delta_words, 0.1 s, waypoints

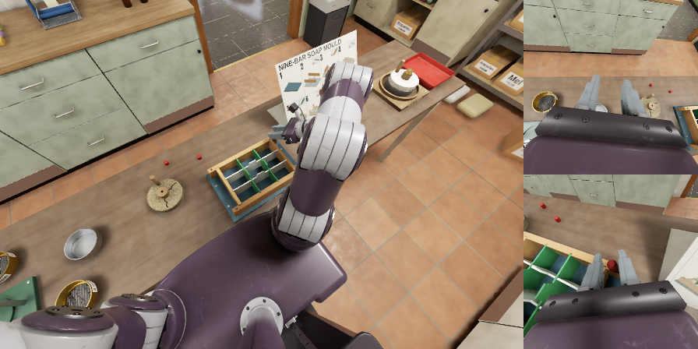R 48 676 550, -73 57 37, 45 0 89, 29. L -596 407 148, -32 58 75, 92 1 38, 40. Base. Camera 771, 0 88 47, 100 0 0

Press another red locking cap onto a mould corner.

R right 2 up 93 away 5 tipaway 0 open 7 L right 42 down 70 away 73 cw 19 close 3 B500500500
